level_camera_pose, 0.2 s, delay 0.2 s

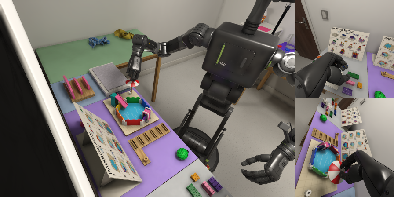R -40 651 834, -28 96 -3, 7 -1 -100, 6, tips 16 33 124, 24 55 126, 6 54 125, -10 42 60, -22 40 54. L 420 620 286, -60 76 23, 36 0 93, 18, tips 15 -30 125, 21 -63 125, 4 -63 126, -12 -63 122, -27 -65 109. Base. Camera 884, 5 70 71, 100 -8 0
R490663458472596497507499400006t500500500i500500500m500500500r500500500l500500500 L605655321440576523536500593018t500500500i500500500m500500500r500500500l500500500 B500500500

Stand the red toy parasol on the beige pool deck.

R485668479473596498508500400000t500505499i499496499m501497499 L605655322440576523536500593017
